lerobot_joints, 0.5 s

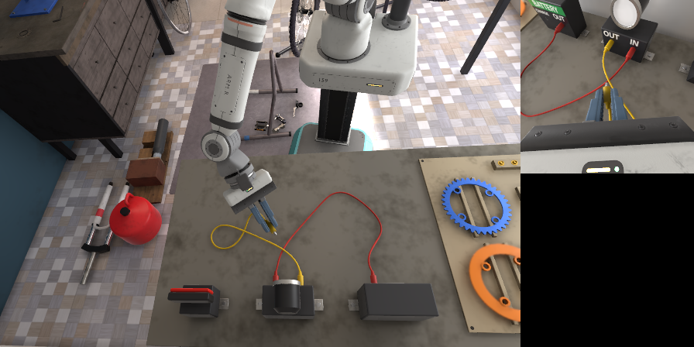R joints 22 46 99 -107 -45 -127, 687 -79 964, 46 54 -71, 73 -68 -4, 11. Torso joints 585. Camera 924 51 1635, -47 -24 -85, -27 96 -12
{"j1.pos": 21.7, "j2.pos": 46.1, "j3.pos": 99.1, "j4.pos": -107.5, "j5.pos": -44.9, "j6.pos": -126.6, "grip.pos": 10, "t1.pos": 584.9}

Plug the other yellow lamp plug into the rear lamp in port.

{"j1.pos": 25.5, "j2.pos": 53.4, "j3.pos": 85.9, "j4.pos": -104.4, "j5.pos": -37.5, "j6.pos": -112.7, "grip.pos": 0, "t1.pos": 584.9}
